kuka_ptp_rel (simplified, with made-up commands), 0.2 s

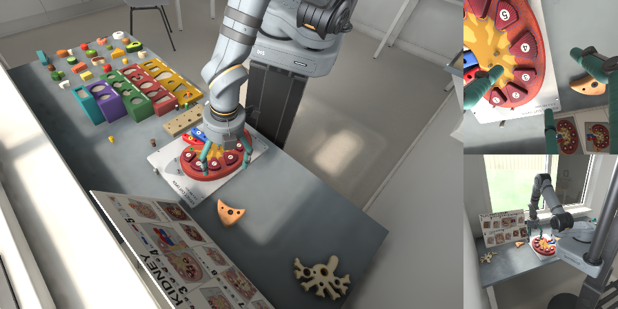R joints -51 71 44 112 -9 28 -33, 484 5 81, -2 -1 -100, -14 99 0, 116. Torso joints 813. Base. Camera 850 178 653, -56 -22 -80, -43 90 4

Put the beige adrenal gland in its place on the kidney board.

PTP_REL {A1 2.60, A2 -8.16, A3 2.97, A4 -7.87, A5 -0.47, A6 5.67, A7 -2.34}
